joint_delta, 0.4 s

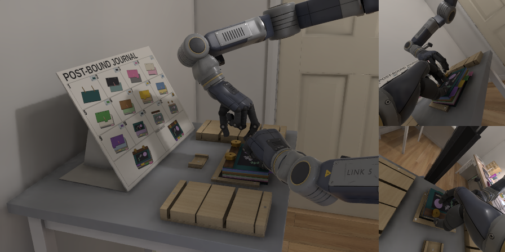R joints 8 73 -91 53 108 -101 -124, 439 -41 77, 0 0 -100, -98 18 1, 41, tips 15 18 124, 23 75 125, 6 75 125, -10 41 66, -22 39 60. L joints 92 48 -140 101 -5 22 34, 366 48 55, 39 -60 -70, -39 58 -72, 11, tips 15 -34 124, 23 -61 125, 6 -60 125, -10 -40 66, -21 -39 60. Torso joints 600. Base. Camera 281 813 414, 30 -89 -34, -95 -31 -3

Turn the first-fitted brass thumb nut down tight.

R489485498472489508480499t501500500i500500500m500500500r500500499l500500500 L497494501487497499497525t496525502i500500501m500500501r500500499l500500501 B500500500
